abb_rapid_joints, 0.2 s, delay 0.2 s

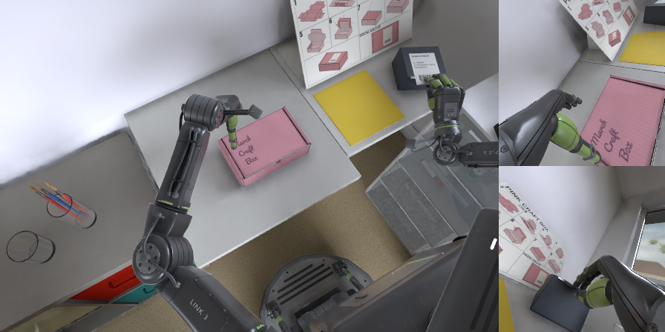R joints 33 82 -85 105 -57 -82 141, 453 -525 79, 82 -43 -38, 34 -17 93, 0, tips 15 39 124, 24 53 126, 6 53 125, -10 40 65, -21 39 58. L joints 75 23 -65 75 72 -72 16, 584 43 117, -18 -7 -98, -82 57 11, 96, tips 16 10 124, 21 -103 125, 4 -105 125, -12 -105 122, -28 -103 103. Torso joints 388. Base. Camera 176 209 903, 34 -17 -92, -49 -87 -2
T_ROB_R: MoveAbsJ [33.1,81.9,-84.5,105.0,-57.5,-82.4,141.3], vmax, fine, tool0;
T_ROB_R: g_MoveTo 0.0;
T_ROB_R: Set_thumb [15.3,39.5,124.1];
T_ROB_R: Set_index [23.9,52.8,125.6];
T_ROB_R: Set_middle [6.1,53.4,124.8];
T_ROB_R: Set_ring [-9.7,39.9,64.9];
T_ROB_R: Set_little [-21.0,39.0,58.3];
T_ROB_L: MoveAbsJ [74.6,22.8,-65.0,75.3,71.8,-72.0,15.8], vmax, fine, tool0;
T_ROB_L: g_MoveTo 96.0;
T_ROB_L: Set_thumb [15.5,10.4,123.6];
T_ROB_L: Set_index [20.8,-102.5,125.3];
T_ROB_L: Set_middle [4.0,-104.8,125.4];
T_ROB_L: Set_ring [-12.1,-105.4,121.6];
T_ROB_L: Set_little [-28.3,-103.4,102.5];
Set_torso [387.5];
Set_base [0.0,0.0,0.0];

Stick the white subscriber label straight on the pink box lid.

T_ROB_R: MoveAbsJ [33.8,83.6,-83.7,106.9,-56.6,-81.3,140.2], vmax, fine, tool0;
T_ROB_R: g_MoveTo 0.4;
T_ROB_R: Set_thumb [16.2,50.3,120.7];
T_ROB_R: Set_index [22.2,46.0,123.6];
T_ROB_R: Set_middle [5.4,49.5,122.9];
T_ROB_R: Set_ring [-9.7,39.9,60.8];
T_ROB_R: Set_little [-20.1,38.9,54.4];
T_ROB_L: g_MoveTo 86.1;
T_ROB_L: Set_thumb [14.5,3.4,124.6];
T_ROB_L: Set_index [20.9,-99.5,125.3];
T_ROB_L: Set_middle [4.0,-99.8,125.4];
T_ROB_L: Set_ring [-12.1,-100.4,121.6];
T_ROB_L: Set_little [-28.3,-103.8,102.3];
Set_base [-0.1,0.2,0.0];
